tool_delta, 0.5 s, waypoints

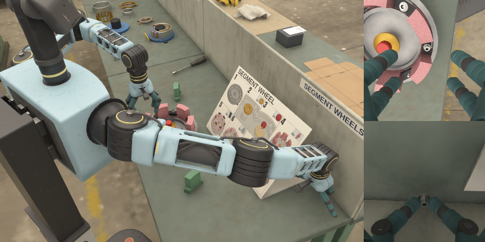R 386 885 632, 18 97 17, -48 -6 88, 112, tips 19 -92 115, 19 90 117, -19 12 132, -19 -12 132. L -188 718 908, 0 100 0, -94 0 -34, 58, tips 19 37 131, 19 -37 131, -19 -37 131, -19 37 131. Base. Camera 919, -5 65 76, 100 7 0

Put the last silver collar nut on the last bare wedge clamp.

R562461496494502479500t500501501i500500500m500494498r500506498 L500500500500500500499t500500500i500500500m500499500r500500500 B500500500
